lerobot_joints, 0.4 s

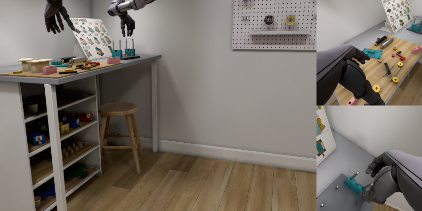R joints 2 19 79 -20 -76 87, 414 -523 959, 1 -3 -100, 12 -99 3, 44, tips 15 17 125, 23 76 125, 5 77 125, -11 40 66, -27 38 59. L joints -55 14 135 38 -46 -8, 160 196 1002, -11 -41 -91, -98 21 3, 96, tips 15 12 123, 26 -105 124, 5 -106 125, -16 -106 122, -40 -102 103. Torso joints 767. Base. Camera -970 1133 998, 55 -80 -24, -83 -56 -1
{"right_j1.pos": 1.9, "right_j2.pos": 19.0, "right_j3.pos": 78.9, "right_j4.pos": -19.9, "right_j5.pos": -76.1, "right_j6.pos": 87.5, "right_grip.pos": 46, "right_thumb_x.pos": 14.6, "right_thumb_y.pos": 17.3, "right_thumb_z.pos": 124.6, "right_index_x.pos": 23.1, "right_index_y.pos": 76.1, "right_index_z.pos": 125.1, "right_middle_x.pos": 5.0, "right_middle_y.pos": 76.6, "right_middle_z.pos": 125.1, "right_ring_x.pos": -11.4, "right_ring_y.pos": 40.5, "right_ring_z.pos": 65.6, "right_little_x.pos": -27.1, "right_little_y.pos": 37.7, "right_little_z.pos": 59.1, "left_j1.pos": -54.9, "left_j2.pos": 14.1, "left_j3.pos": 135.1, "left_j4.pos": 37.9, "left_j5.pos": -46.0, "left_j6.pos": -8.0, "left_grip.pos": 100, "left_thumb_x.pos": 15.0, "left_thumb_y.pos": 12.0, "left_thumb_z.pos": 123.1, "left_index_x.pos": 25.9, "left_index_y.pos": -105.4, "left_index_z.pos": 124.4, "left_middle_x.pos": 5.0, "left_middle_y.pos": -106.2, "left_middle_z.pos": 125.3, "left_ring_x.pos": -16.1, "left_ring_y.pos": -106.3, "left_ring_z.pos": 121.7, "left_little_x.pos": -39.7, "left_little_y.pos": -102.0, "left_little_z.pos": 103.2, "t1.pos": 767.3, "forward.pos": 0.0, "left.pos": 0.0, "turn_left.pos": 0.0}

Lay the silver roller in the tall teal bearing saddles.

{"right_j1.pos": 1.8, "right_j2.pos": 19.2, "right_j3.pos": 78.9, "right_j4.pos": -19.8, "right_j5.pos": -76.0, "right_j6.pos": 87.5, "right_grip.pos": 46, "right_thumb_x.pos": 14.7, "right_thumb_y.pos": 17.0, "right_thumb_z.pos": 124.6, "right_index_x.pos": 22.7, "right_index_y.pos": 76.2, "right_index_z.pos": 125.1, "right_middle_x.pos": 5.0, "right_middle_y.pos": 76.7, "right_middle_z.pos": 125.0, "right_ring_x.pos": -11.5, "right_ring_y.pos": 40.7, "right_ring_z.pos": 65.5, "right_little_x.pos": -27.4, "right_little_y.pos": 37.8, "right_little_z.pos": 58.9, "left_j1.pos": -54.9, "left_j2.pos": 13.5, "left_j3.pos": 135.1, "left_j4.pos": 38.0, "left_j5.pos": -46.3, "left_j6.pos": -8.5, "left_grip.pos": 100, "left_thumb_x.pos": 15.0, "left_thumb_y.pos": 11.9, "left_thumb_z.pos": 123.1, "left_index_x.pos": 25.9, "left_index_y.pos": -105.4, "left_index_z.pos": 124.4, "left_middle_x.pos": 5.0, "left_middle_y.pos": -106.2, "left_middle_z.pos": 125.3, "left_ring_x.pos": -16.1, "left_ring_y.pos": -106.3, "left_ring_z.pos": 121.7, "left_little_x.pos": -39.7, "left_little_y.pos": -102.0, "left_little_z.pos": 103.2, "t1.pos": 767.3, "forward.pos": -16.7, "left.pos": 76.7, "turn_left.pos": 9.7}
